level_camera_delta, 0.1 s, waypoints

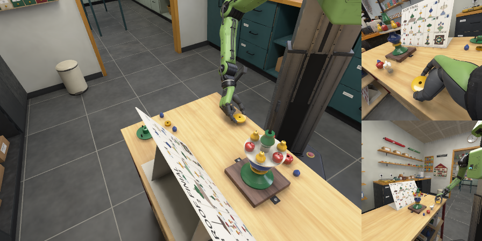R 207 608 670, 48 72 -50, -72 0 -69, 32, tips 16 14 124, 15 78 125, 7 43 67, -10 40 59. Camera 1403, -5 67 74, 100 8 0

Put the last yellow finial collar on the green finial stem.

R501436420503518499485t500511499i501490499m500501496r500502497
